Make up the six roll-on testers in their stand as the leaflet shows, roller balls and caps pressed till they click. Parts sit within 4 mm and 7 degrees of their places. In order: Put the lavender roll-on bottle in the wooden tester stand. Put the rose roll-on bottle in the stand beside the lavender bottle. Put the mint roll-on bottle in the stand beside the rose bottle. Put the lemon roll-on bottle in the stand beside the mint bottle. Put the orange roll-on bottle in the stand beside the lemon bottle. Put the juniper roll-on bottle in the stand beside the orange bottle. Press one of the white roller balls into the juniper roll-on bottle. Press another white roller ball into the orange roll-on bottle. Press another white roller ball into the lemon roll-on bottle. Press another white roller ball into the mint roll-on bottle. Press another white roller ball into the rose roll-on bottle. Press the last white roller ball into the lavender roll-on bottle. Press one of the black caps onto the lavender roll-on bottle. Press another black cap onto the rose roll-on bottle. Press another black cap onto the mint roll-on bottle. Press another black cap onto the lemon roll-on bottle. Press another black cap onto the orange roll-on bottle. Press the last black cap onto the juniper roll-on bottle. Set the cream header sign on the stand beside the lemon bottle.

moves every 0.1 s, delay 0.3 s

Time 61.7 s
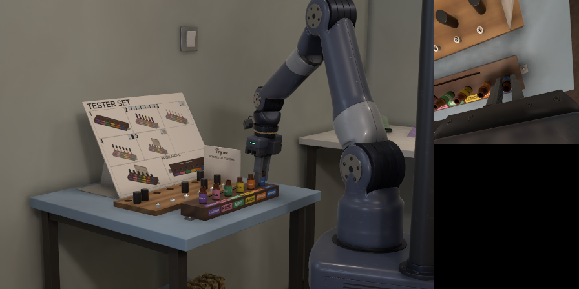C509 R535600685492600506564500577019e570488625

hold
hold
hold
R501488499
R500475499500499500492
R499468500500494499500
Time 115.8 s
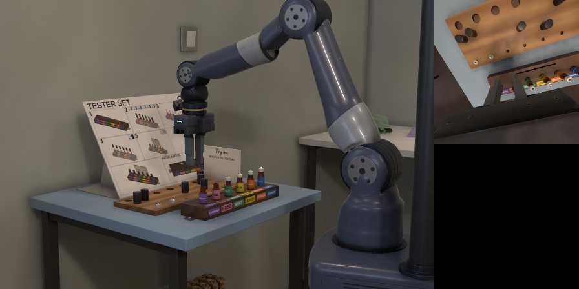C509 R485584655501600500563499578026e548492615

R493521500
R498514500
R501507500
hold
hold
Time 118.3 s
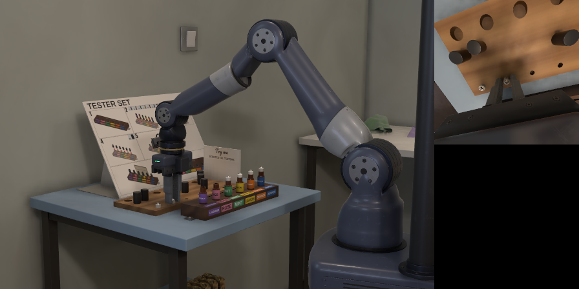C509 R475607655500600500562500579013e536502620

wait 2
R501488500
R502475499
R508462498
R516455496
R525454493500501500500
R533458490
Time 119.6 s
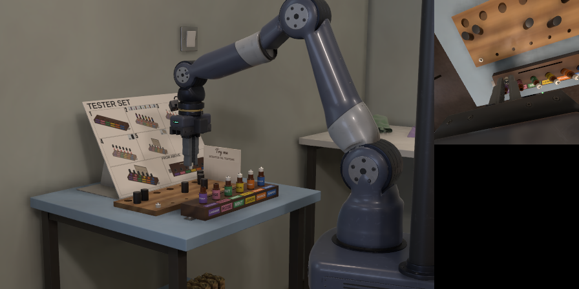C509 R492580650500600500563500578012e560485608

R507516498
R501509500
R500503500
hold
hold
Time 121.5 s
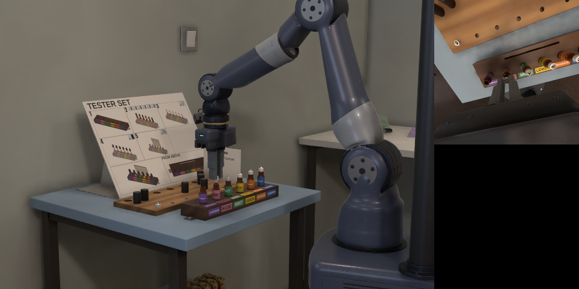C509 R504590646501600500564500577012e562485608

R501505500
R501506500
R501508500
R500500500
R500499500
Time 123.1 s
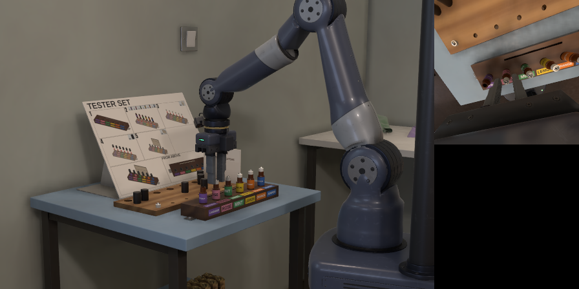C509 R504592647500600500564500577026e561485609

hold
R501490500
R499480500
R490472499
R478472498500499500500
R465481497
R456492497499499500500
R454505496499499500500
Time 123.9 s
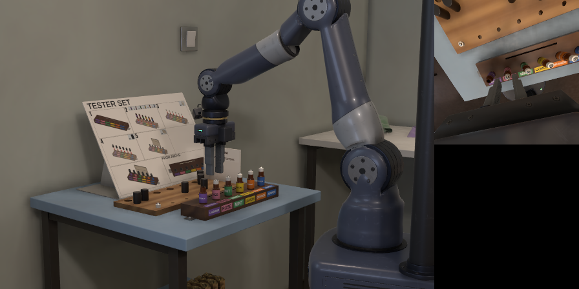C509 R500583646500600500564500577026e562484607

R455514496500499500500
R459523497
R465527498500499501500
R473529498
R484527499
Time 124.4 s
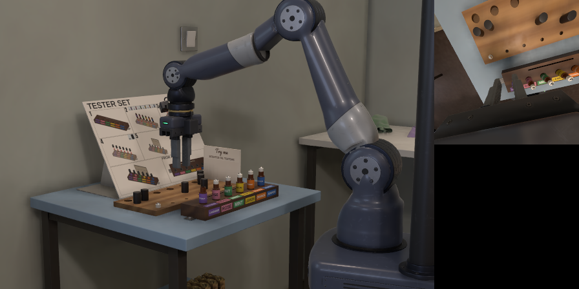C509 R477584645501600500562500578026e544493611

R493521500
R499514500
R501507500
hold
R501500500
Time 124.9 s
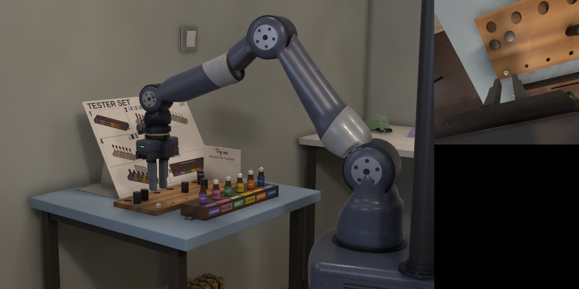C509 R466598644500600500562500579026e534501614

hold
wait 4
R501509500500499500500
R501518500
R501520500
R501514500
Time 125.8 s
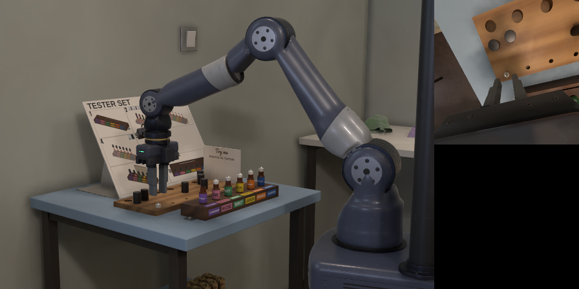C509 R466600644500600500562500579026e534501614

R501507500
hold
hold
R501499499500500500474
hold
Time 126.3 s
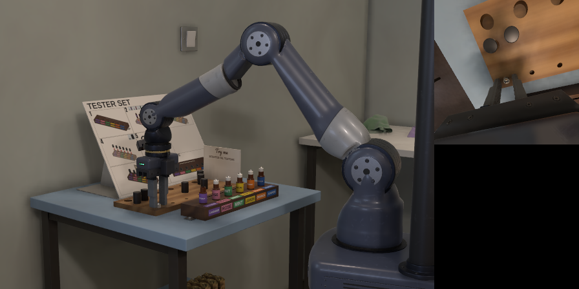C509 R466607644500600500561500579026e531503615

hold
hold
hold
hold
R501488500
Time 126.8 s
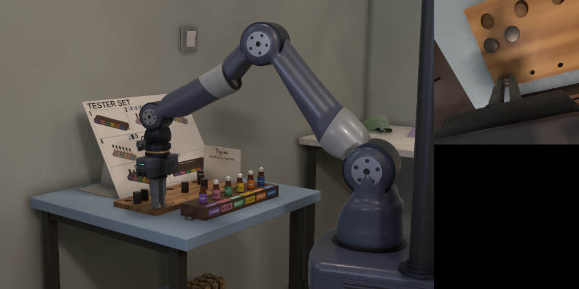C509 R466607644500600500561500579012e531503615

R502475500
R509463499
R517456497500501500500
R526454494500502500500
R534458492
R542468490500501500500
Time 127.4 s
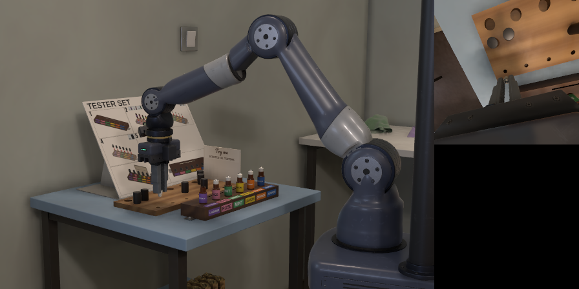C509 R470593643500600500561500579012e539497612

R547480489
R543498490500501499500
R532513493500501499500
R518519496
R507516499
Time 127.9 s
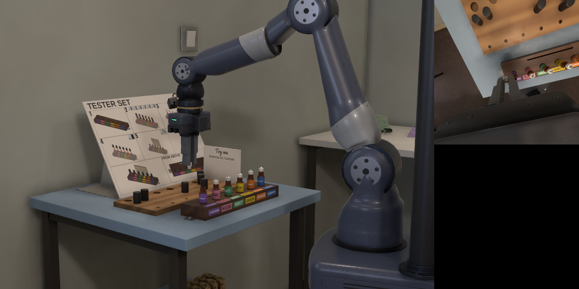C509 R491580638499600500563500577012e560485604

R502509500
hold
R501500500
R500500500
hold
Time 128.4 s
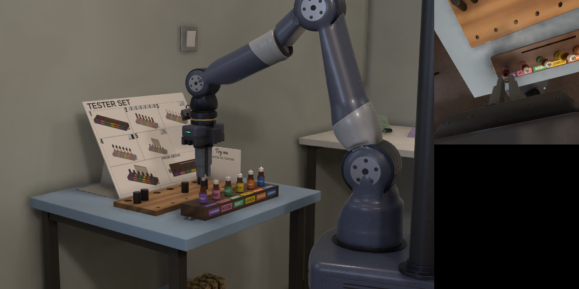C509 R496586637500600500564500577012e561484604

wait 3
R501501500
R501503500
R500505500
R500505500
R500505500
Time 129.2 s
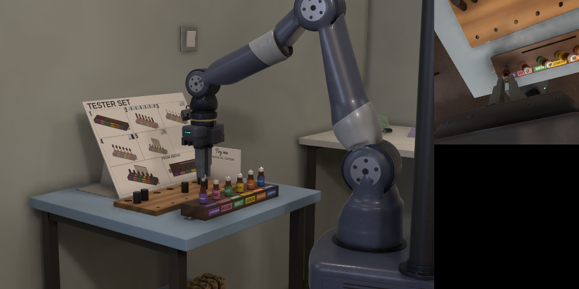C509 R496587637500600500564500577012e560484605

R500505500
R500506500
R500506500
R500505500
R501505500
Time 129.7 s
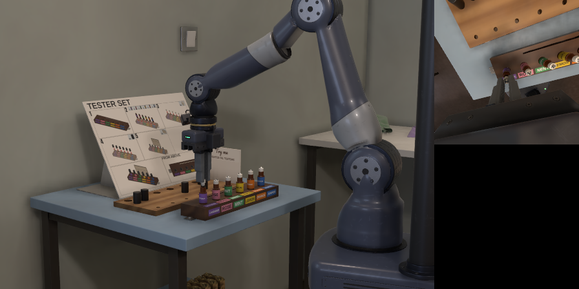C509 R496590637500600500564500577012e558485605

R501505500
R501505501
R501507500
R500500500500500500500
hold
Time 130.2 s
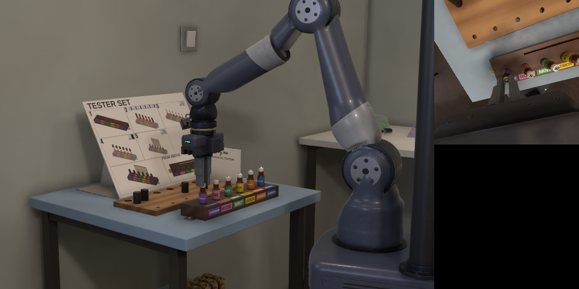C509 R495592637500600500563500577012e557486606

hold
hold
R501499500
hold
R501499500500500500514
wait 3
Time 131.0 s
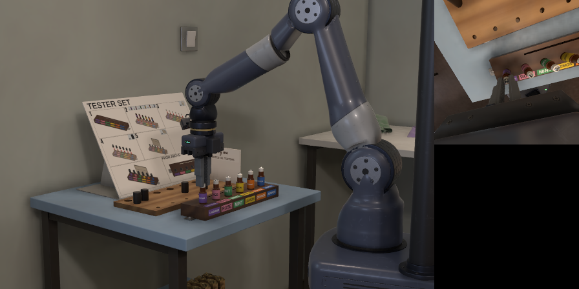C509 R495592637500600500563500577012e558486606

hold
hold
R501488500500501500500
R499476501499503500510
R490468504500509500500
R480467509500515500500
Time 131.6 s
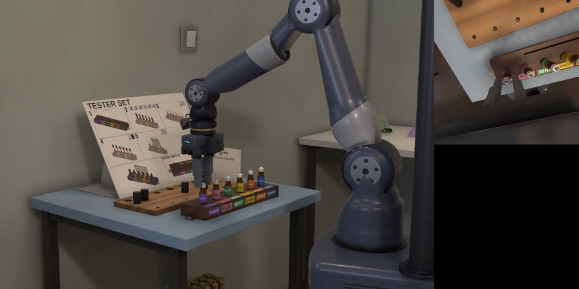C509 R496590637500600500564500577026e558485605

R470474512500517500500
R463483515499518500500
R458492517499519500500
R457500518500519500500
R457508518500519500500
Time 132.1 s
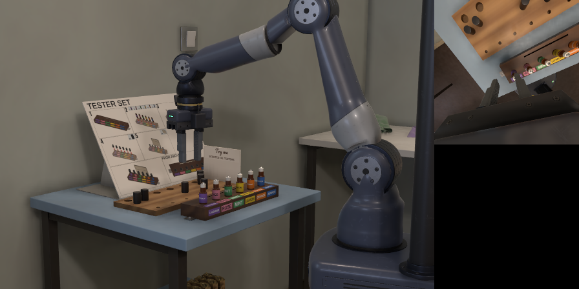C509 R483576642500600500582500558036e554488607

R460513517500518500500
R462520516500518501500
R466526513501518501500
R474530510501517501500
R483529507500514501500
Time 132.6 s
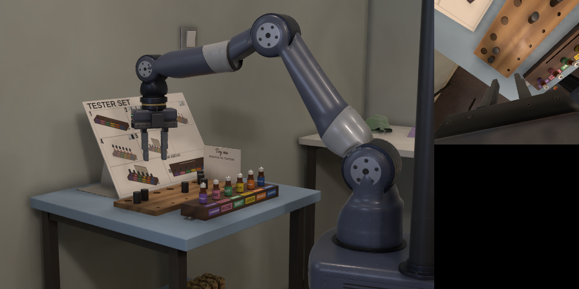C509 R460581652500600499597500526036e534502616

R492524504500509501500
R498517502500505500500
R501508500
hold
R501499500
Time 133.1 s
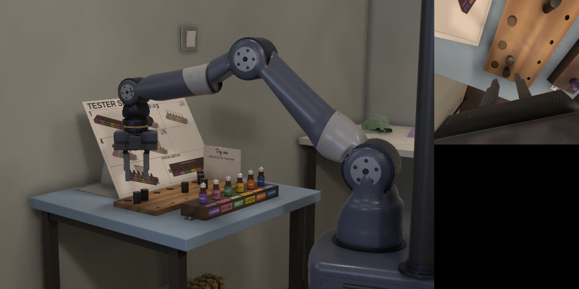C509 R451594655500600500600500504036e525512620

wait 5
R502499500
hold
R501499500
hold
hold
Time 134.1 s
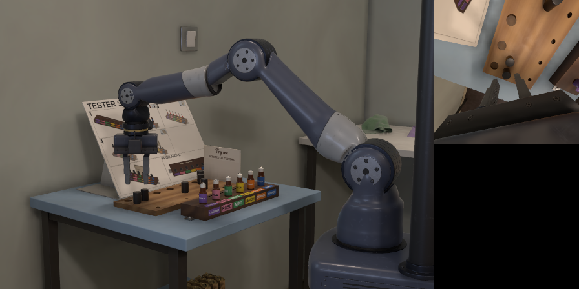C509 R452595655500600500600500504036e525512620

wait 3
R501508500
R500516500
R500520500
R501519500
R501515500
R501509500
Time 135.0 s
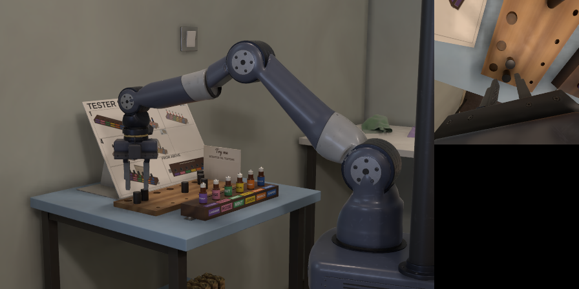C509 R451601655500600500600500504036e523514621

R501504500
hold
hold
R501499500500500500464
hold
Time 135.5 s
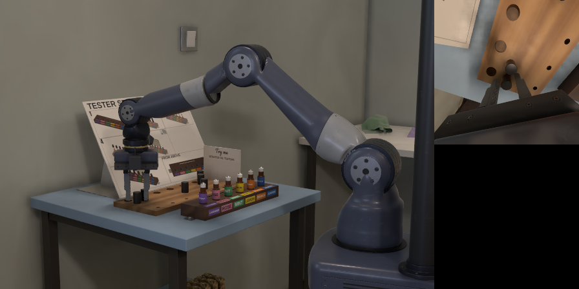C509 R451606655500600500600500504036e522516622

hold
hold
hold
hold
R501488500501499501500
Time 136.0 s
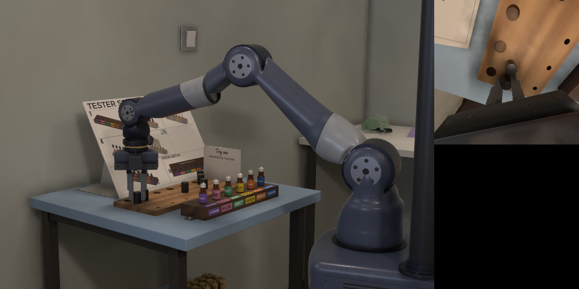C509 R452606655500600500600500504020e522516622

R503476499503496501500
R512466496505492501500
R521462493507488501500
R528461490509486501500
R533465488509485501500
R537467486508485502500
R539471485506485502500
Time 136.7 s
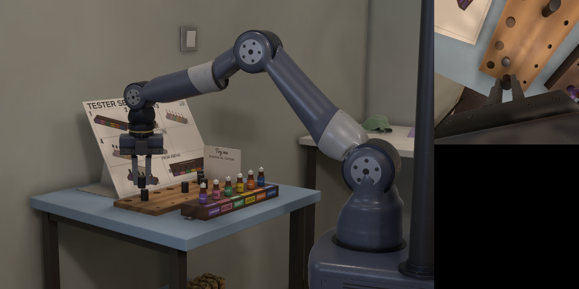C509 R458591653498600508598501518020e533502614

R541477483503486501500
R544483482501486500500
R546493481500485499500
R542504482500486499500
R533514486500488500500
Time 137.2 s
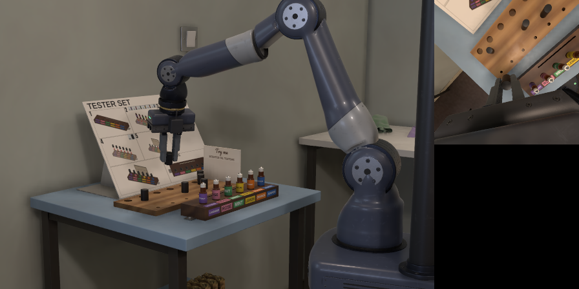C509 R478576645490598518590501544020e558485603

R523521490500490500500
R511520496500494499500
R504515499500497499500
R501508500
hold
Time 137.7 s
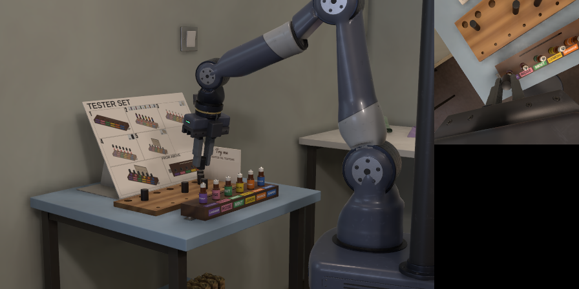C509 R496582637487598516577500564020e569481599

hold
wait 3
R500500501
hold
R500500500
hold
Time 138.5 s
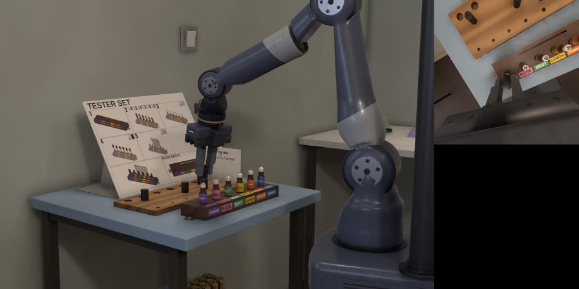C509 R496585637487598515576500565020e568482599

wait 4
R501501500
R501503500
R500505500
R500505500
R501505500
R501505500
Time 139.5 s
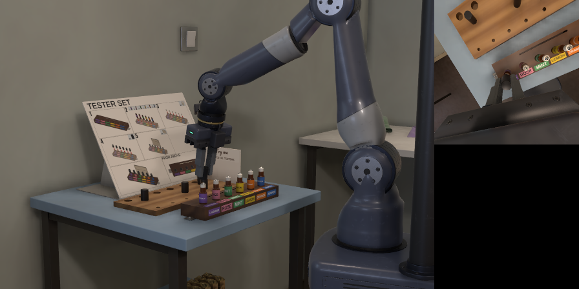C509 R496586637487598515576500565020e567482600

R500506501
R500506501
R501505500
R502504498
R501504499
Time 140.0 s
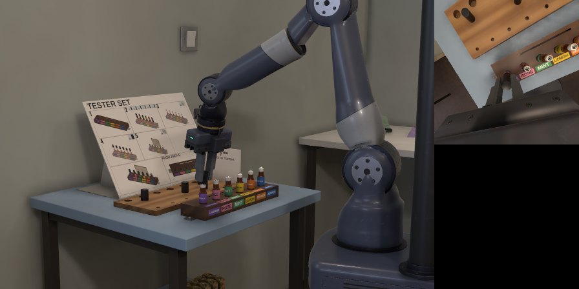C509 R496589637487598515576500565020e565482600

R500504500
R500504501496500498500
R500502501492500495500
R499502502490500492500
R499502502490499491500
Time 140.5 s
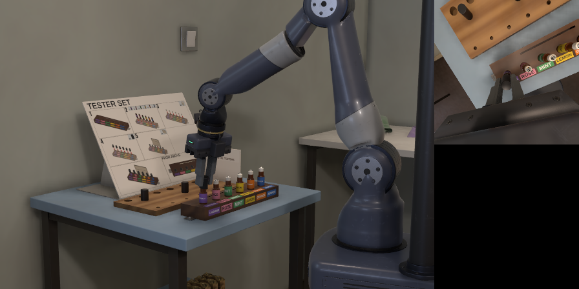C509 R496592636488598515576500565020e564483601

R500503501493499494500
R501504500
R501505500
R501506500
R501507500
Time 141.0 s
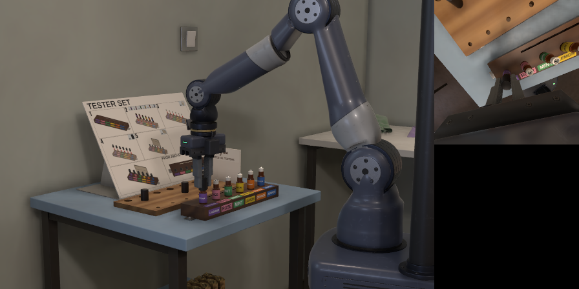C509 R495593637500600500576500565020e557486606

R500499500
hold
hold
hold
hold
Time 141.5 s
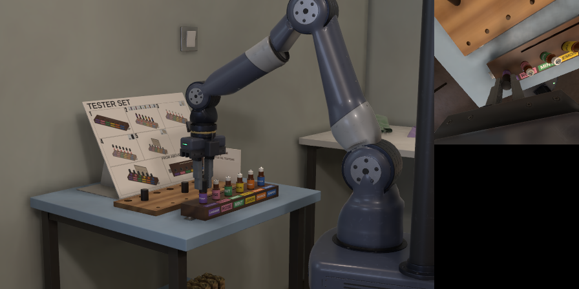C509 R495594637500600500576500565020e557486606

hold
R500500500500500500516
hold
R501500500
hold
hold
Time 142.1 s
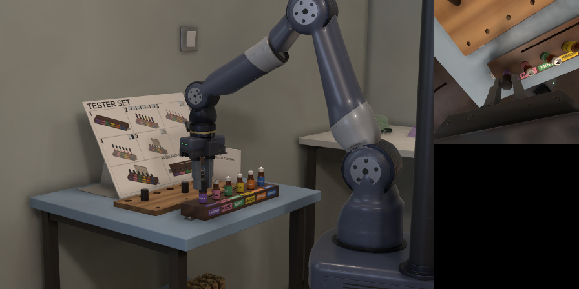C509 R495594637500600500576500565034e556486606

hold
R501489500
R500478501
R495468504500499501500
R488463508500498500500
R477471515500496500500
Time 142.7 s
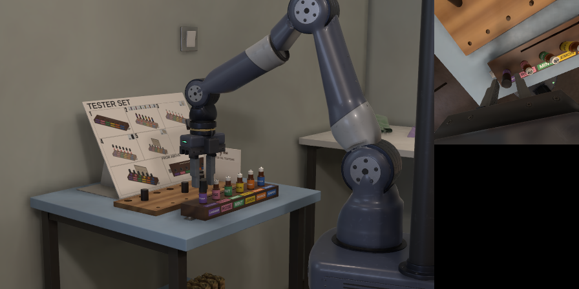C509 R495590637500600500576500565036e558485605

R466482522500495500500
R460492526500495500500
R459500527500495500500
R460508526500495500500
R460514525501495500500
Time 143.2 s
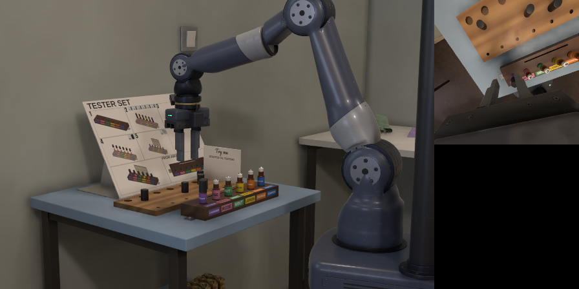C509 R481577646500600500571500570036e551489610

R464520524501495501500
R467524522500495501500
R475527516500496501500
R484527510501497501500
R493521505
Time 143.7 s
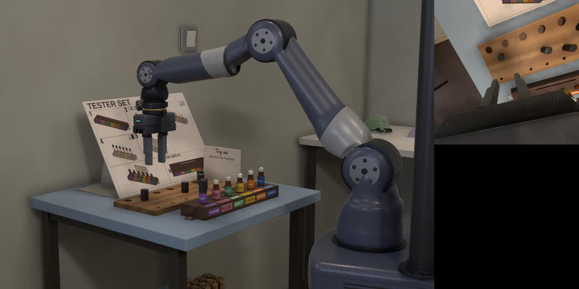C509 R460585660500600500564500577036e532506621

R499515502500499500500
R501507500
hold
hold
hold
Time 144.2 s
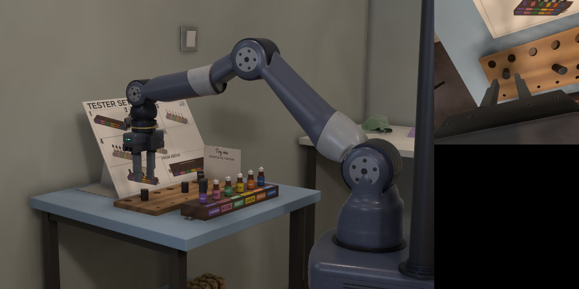C509 R455595663500600500562500579036e526513624

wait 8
R501508499
R501516499
R501520500
R501519500
R501515500
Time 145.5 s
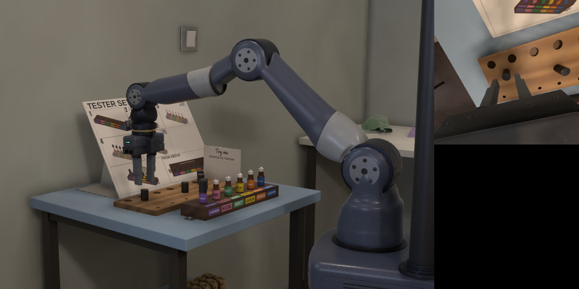C509 R455599662500600500562500579036e526513624

R500509500
R500504500
hold
hold
R501499500500500501464
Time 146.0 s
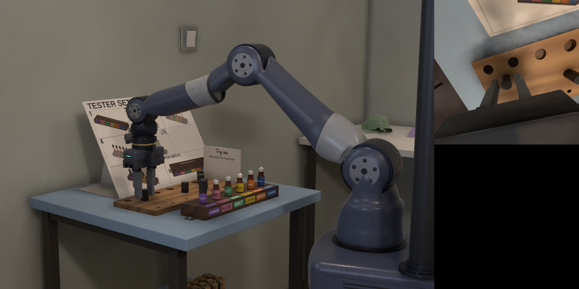C509 R455606663500600500562500579036e524516625

hold
R501499500500500500500
hold
hold
hold
hold
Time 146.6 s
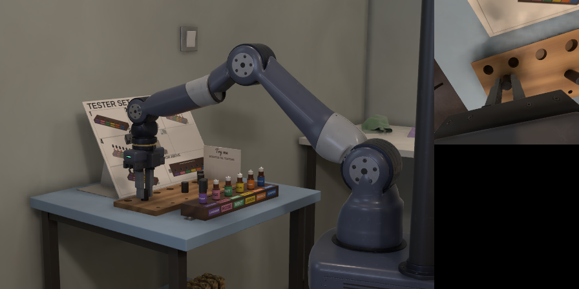C509 R455606663500600500562500579020e524516625

hold
R502488499501500501500
R505476499502500502500
R514466496503501504500
R523463493504501506500
R531463490505500507500
R536466489505501506500
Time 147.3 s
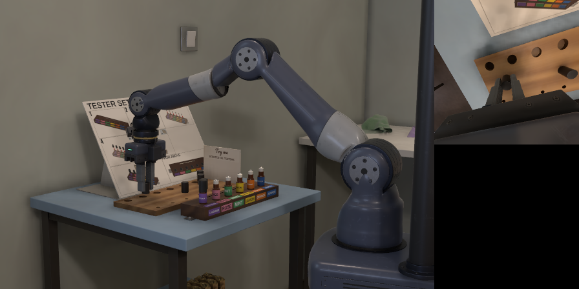C509 R458597662496600503562500578020e529508622

R540469488505501505500
R542472487504501505500
R544478486
R546483485
R546492484
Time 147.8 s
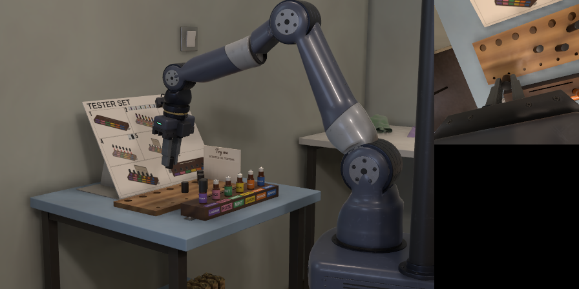C509 R477580656485598512563500578020e553488610

R545501485500501499500
R537512488
R526519492
R513519496
R505515498
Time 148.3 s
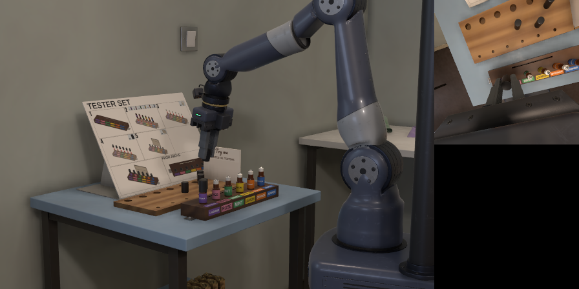C509 R501578647484598513564500577020e573481600

R501509500
hold
hold
hold
hold
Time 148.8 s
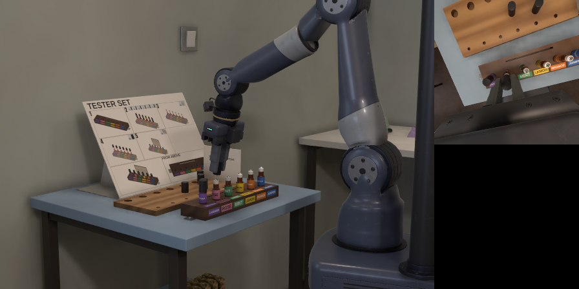C509 R504585646485598513564500577020e572481601

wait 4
R500500500
hold
hold
hold
R500502500
R500505500
R500506499
R501505499
R501505500
R500505500
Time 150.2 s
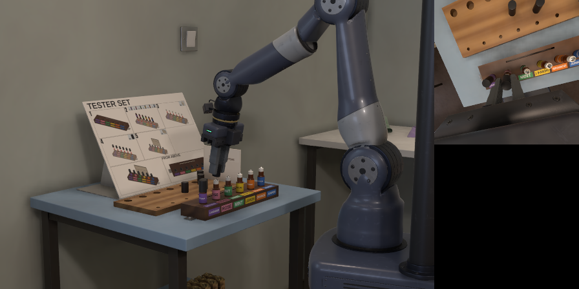C509 R504587646485598513564500577020e571481601

R500505500
R500505500
R501504500
R502504499
R501505500
